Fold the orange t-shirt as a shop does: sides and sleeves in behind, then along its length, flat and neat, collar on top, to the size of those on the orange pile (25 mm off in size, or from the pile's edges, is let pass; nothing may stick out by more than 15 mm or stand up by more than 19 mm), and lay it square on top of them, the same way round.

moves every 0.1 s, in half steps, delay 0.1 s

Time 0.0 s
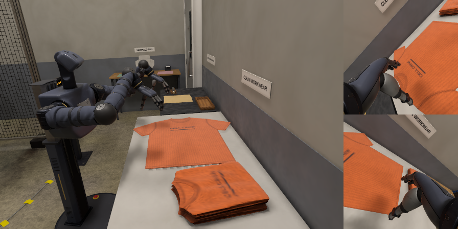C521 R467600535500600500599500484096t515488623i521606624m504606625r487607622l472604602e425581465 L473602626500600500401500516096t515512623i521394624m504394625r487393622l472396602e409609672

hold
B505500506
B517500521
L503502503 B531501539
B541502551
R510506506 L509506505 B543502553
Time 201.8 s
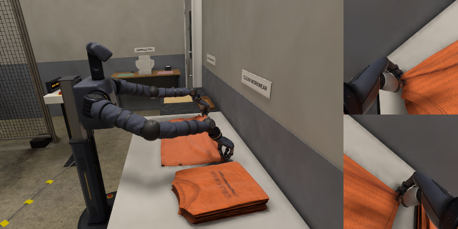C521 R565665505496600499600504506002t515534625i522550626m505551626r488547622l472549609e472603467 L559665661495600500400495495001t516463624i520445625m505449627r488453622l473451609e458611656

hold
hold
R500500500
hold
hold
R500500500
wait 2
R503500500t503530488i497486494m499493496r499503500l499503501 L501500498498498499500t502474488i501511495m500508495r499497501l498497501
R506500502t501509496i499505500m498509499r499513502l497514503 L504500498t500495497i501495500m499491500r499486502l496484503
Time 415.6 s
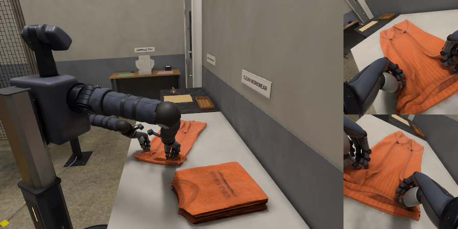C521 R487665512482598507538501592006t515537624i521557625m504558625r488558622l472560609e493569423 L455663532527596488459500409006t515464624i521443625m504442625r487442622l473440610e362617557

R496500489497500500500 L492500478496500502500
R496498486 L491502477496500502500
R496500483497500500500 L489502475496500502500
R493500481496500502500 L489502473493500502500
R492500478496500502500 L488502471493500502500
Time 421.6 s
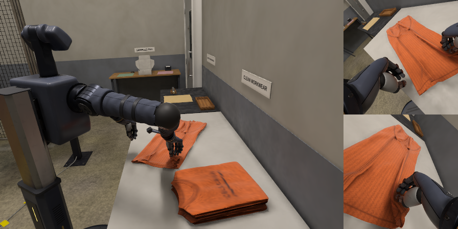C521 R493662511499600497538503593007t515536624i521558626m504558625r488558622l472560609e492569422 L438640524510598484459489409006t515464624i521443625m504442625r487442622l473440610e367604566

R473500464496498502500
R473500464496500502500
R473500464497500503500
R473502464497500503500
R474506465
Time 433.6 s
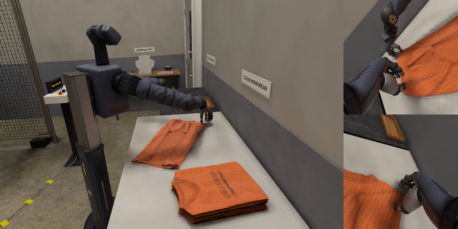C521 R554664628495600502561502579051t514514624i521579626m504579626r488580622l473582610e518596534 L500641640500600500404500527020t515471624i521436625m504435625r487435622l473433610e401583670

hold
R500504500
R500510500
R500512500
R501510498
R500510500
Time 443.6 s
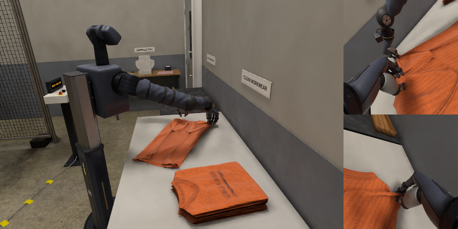C521 R565665622495600502566502575001t515533624i522547625m508549626r488547622l472549609e519595532 L515652631516599494407517534020t515471624i521436625m504435625r487435622l473433610e408593662

L526534488
L520534488
L512532492
L505530497
L502526501
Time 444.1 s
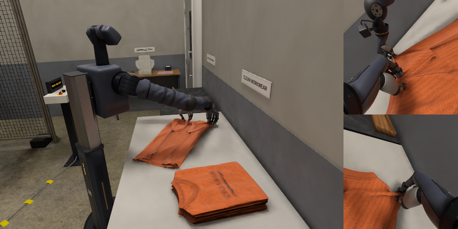C521 R565665622495600502566502575001t515533624i522547625m508549626r488547622l472549609e519595532 L520660629516599494407517534020t515471624i521436625m504435625r487435622l473433610e415598655

L500520500e502504494
L500510500
hold
hold
hold
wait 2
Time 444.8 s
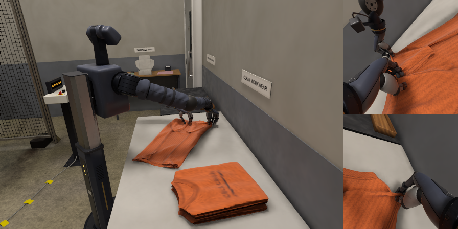C521 R565665622495600502566502575001t515533624i522547625m508549626r488547622l472549609e519595532 L521664628516598494407517534020t515471624i521436625m504435625r487435622l473433610e415600653

hold
L499498502
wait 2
L500500500
Lt500496500i500504500m500504500r500505500l500505500
L500502497t500495500i500505500m500505500r500506500l500506500
L500504497i500505500m500505500r500506500l500506500
L500506497t500496500i500505500m500505500r500506500l500506499
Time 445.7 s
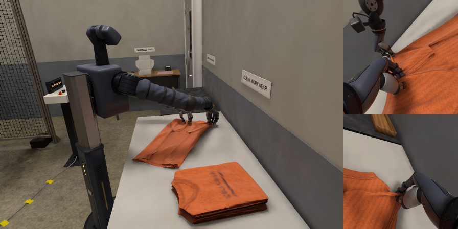C521 R565665622495600502566502575001t515533624i522547625m508549626r488547622l472549609e519595532 L520664629516598494407517534014t515468624i521439625m504438625r487439622l472437610e415600653

L500504500t500496500i500505500m500505500r500506500l500506500
L500502500t500496500i500505500m500505500r500506500l500506500
Lt500496500i500505500m500505500r500506500l500505500
Lt500496500i500506500m500505500r500506500l500506500
Lt500495500i500506499m500506500r500506499l500505500
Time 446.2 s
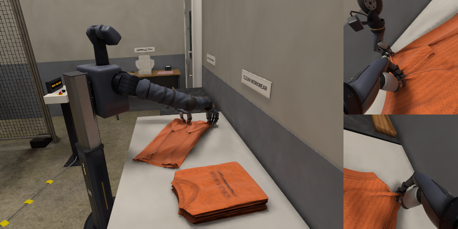C521 R565665622495600502566502575001t515533624i522547625m508549626r488547622l472549609e519595532 L521665628516598494407517534001t515463625i521446626m504446626r487448622l472447609e415601652

Lt500494499i500507498m500506499
Lt500492499m500506499
Lt501489497i499506498m501503498
Lt502478492i498512496m501506497
Lt504468485i497518492m502509495
Lt504466484i498519492m501510495
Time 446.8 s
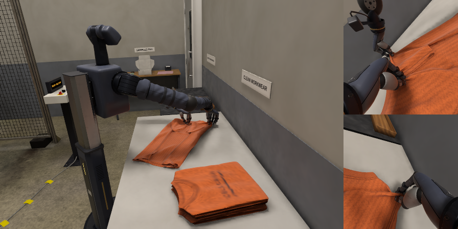C521 R565665622495600502566502575001t515533624i522547625m508549626r488547622l472549609e519595532 L520665628516598494407517534000t515462626i521449626m504450626r487453621l472451610e415601652

hold
Lt504466484
Li498519492
L497492500m502510495
L496480502
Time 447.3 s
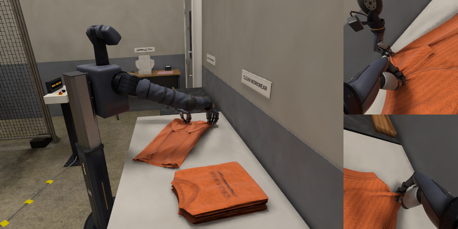C521 R565665622495600502566502575001t515533624i522547625m508549626r488547622l472549609e519595532 L520665628516598494407517534000t514461625i521450626m503450626r487453621l472451610e415601652

L492468504
L490460505
L485456506m500511494
L481454507499500502500
L478450508e483468530
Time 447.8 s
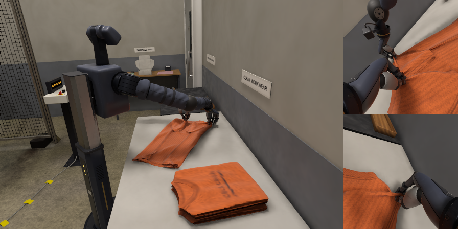C521 R565665622495600502566502575001t515533624i522547625m508549626r488547622l472549609e519595532 L518656629516598494407517534000t514461625i522450626m505449626r487453621l472451610e412596658

L475450508500498503500e483466530
L472452508500496506500
L469454508502496507500
L469458508502496507500
L469464508502496507500
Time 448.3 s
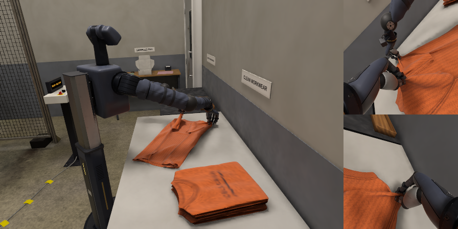C521 R565665622495600502566502575001t515533624i522547625m508549626r488547622l472549609e519595532 L511643632513599495406514531000t514461625i522450626m505449626r487453621l472451610e406588665

L475470508502496507500
L479478506500496506500
L486486504
hold
hold
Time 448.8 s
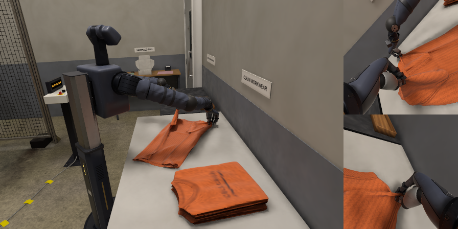C521 R565665622495600502566502575001t515533624i522547625m508549626r488547622l472549609e519595532 L504636633509600497404509528000t514461625i522450626m505449626r487453621l472451610e402584669

hold
hold
hold
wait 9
L490490499502498501500
L479480500502496501500
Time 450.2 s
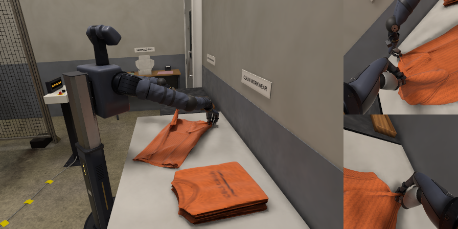C521 R565665622495600502566502575001t515533624i522547625m508549626r488547622l472549609e519595532 L504636633508600497404509528000t514461625i522450626m505449626r487453621l472451610e402584669

L469474500502496501500
R498498499 L462470499502496504500
L456466499500496506500
L453466500502496507500
L448468500502494507500e467470517
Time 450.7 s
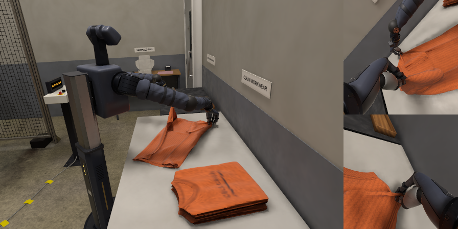C521 R565665622495600502566502575001t515533624i522547625m508549626r488547622l472549609e519595532 L495629634506600498403506525000t514461625i522450626m505449626r487453621l472451610e396579673

L445468500501494508500
L442472501502494510500
L442476501504494511500
L446480502502494513500
L448484503501496511500
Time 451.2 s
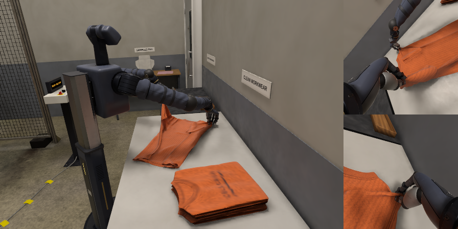C521 R564665622495600502566502575001t515533624i522547625m508549626r488547622l472549609e519595532 L478620634497600501402497518000t514461625i522450625m505449626r487453621l472451610e386573677

L451486503501496511500
L455488501501496511500
L463492500501496511500
L473496501501496508500
L486498501
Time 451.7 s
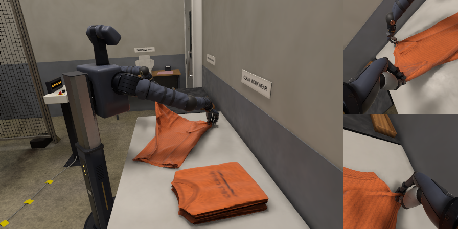C521 R564665622495600502566502575001t515533624i522547625m508549626r488547622l472549609e519595532 L465617634487599502402487514000t514461625i522450625m505449626r487453621l472451610e379569679

L494498500
hold
hold
hold
hold
hold
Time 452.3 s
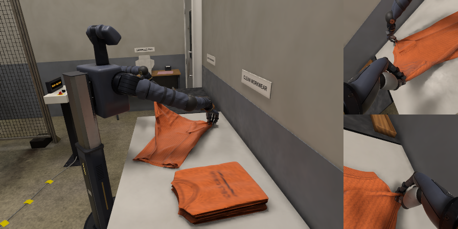C521 R564665622495600502566502575001t515533624i522547625m508549626r488547622l472549609e519595532 L464617635486599502402486513000t514461625i522450625m505449626r487453621l472451610e378568679

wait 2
R497504503
R495510506
R494512508
R495510506
R497506503
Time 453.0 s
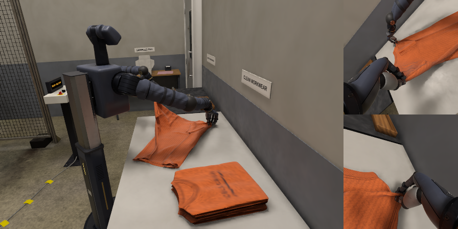C521 R564667623495600502566502575001t515533624i522547625m508549626r488547622l472549609e518596533 L464617634486599502402486513000t514461625i522450625m505449626r487453621l472451610e378568679

R499502502
hold
hold
R500500503
Rt502526490i498489495m497493496r500503500l499504501
R500498503t501509497i499506500m497506499r499513501l498510501
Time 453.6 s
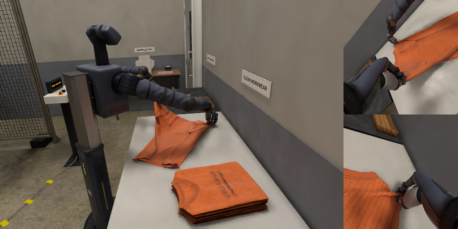C521 R563667624495600502566502575001t515533624i522547625m508549626r488547622l472549609e518596534 L464617634486599502402486513000t514461625i522450625m505449626r487453621l472451610e378568679

Rt500493500i499519501m499520501r499521501l499521501
Rt500488500i498523500m499517500r500522500l501522500
Rt499484501i499520500m499513499r501514499l502515499
Rt499491501i500510500m499508499
R500498500t500497500l501502499
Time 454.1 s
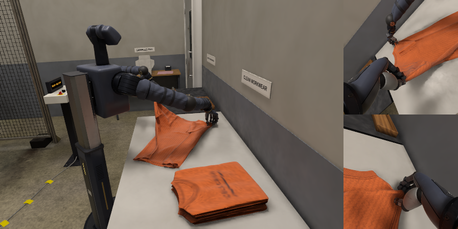C521 R563667624495600502566502575030t515524624i521569625m504568626r487571622l472572610e518596535 L464617634486599502402486513000t514461625i522450625m505449626r487453621l472451610e378568679

R500484500m500503500
R499468502t500501500l500501500
R496458502500502500500
R495454503499506502500
R490460505499508502500
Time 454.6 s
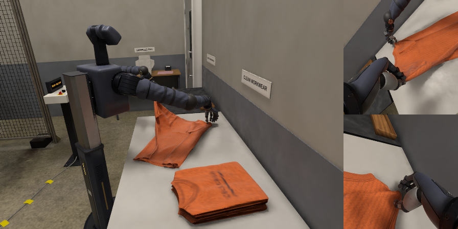C521 R563663625495600502566502575037t515521624i521573625m504573625r488572622l472575609e519594533 L464617635486599502402486513000t514461625i522450625m505449626r487453621l472451610e378568679

R485470506500510500500
R473478504498514499500
R463480503498518499500
R453482502501522498500
R446486502501524498500
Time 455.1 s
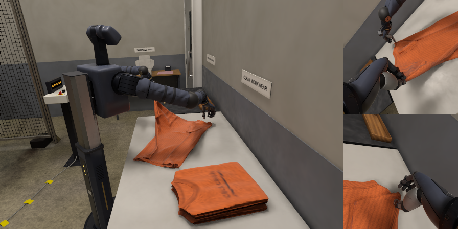C521 R557653626496600502575502566037t515521624i521573625m504572625r488572622l472575609e521591531 L464617635486599502402486513000t514461625i522450625m505449626r487453621l472451610e378568679

R443492502498524499500
R443494502498524499500
R451496503498522499500
R463498500498516499500
R479500500500508500500
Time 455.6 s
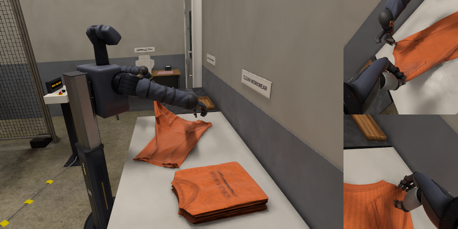C521 R543651626498600503588500547037t515521624i521573625m504572625r488572622l472575609e520593532 L464617635486599502402486513000t514461625i522450625m505449626r487453621l472451610e378568679

hold
R498500499499500502500
hold
hold
hold
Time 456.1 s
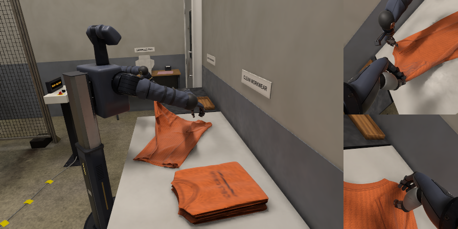C521 R540651626498600503590500544037t515521624i521573625m504572625r488572622l472575609e520593533 L464617635486599502402486513000t514461625i522450625m505449626r487453621l472451610e378568679

R496502502500502500500
R493504502500506500500
R490506502500506500500
R490508502500506500500
R490508502500506500500
R493508502
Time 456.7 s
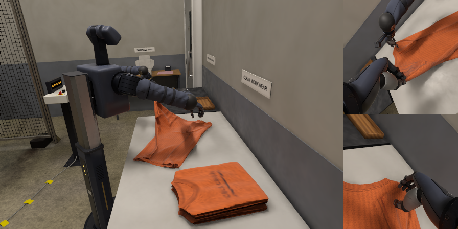C521 R538652627498600503591500541037t515521624i521573625m504572625r488572622l472575609e519594534 L464617635486599502402486513000t514461625i522450625m505449626r487453621l472451610e378568679

R493508502500504500500
R492508501500506500500
R492508501498506499500
R493508502500504500500
R493508502500504500500
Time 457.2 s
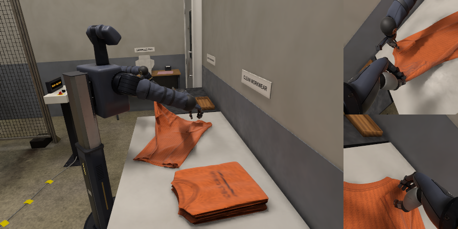C521 R536654627499600503594500535037t515521624i521573625m504572625r488572622l472575609e518596536 L464617634486599502402486513000t514461625i522450625m505449626r487453621l472451610e378568679

R493508502500504500500
R493508502500504500500
R494510500500504500500
R494510500500504500500
R496510502
